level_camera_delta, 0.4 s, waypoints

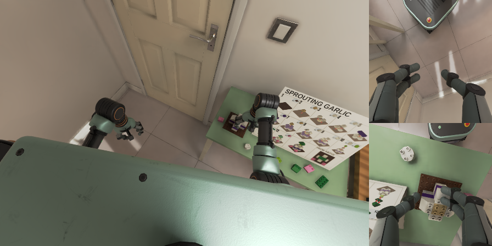R 320 711 323, -1 100 2, -97 -1 24, 40, tips 0 -29 146, 12 28 146, -12 27 146. L -253 664 257, 0 100 0, -86 0 -52, 42, tips 0 30 146, 12 -29 147, -12 -28 146. Base. Camera 1531, 0 90 43, 100 0 0

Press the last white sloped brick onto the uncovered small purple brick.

R501500500499500499501t500500500i500501500m500503502 L500500500500500500500t500499500i500500500m500501500 B500500500
